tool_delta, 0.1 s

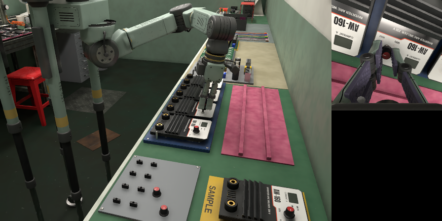R 130 389 832, -13 99 4, -7 -5 100, 14. Base. Camera 1264, 0 45 89, 100 0 0

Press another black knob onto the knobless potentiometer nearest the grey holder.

R503501503501499500494
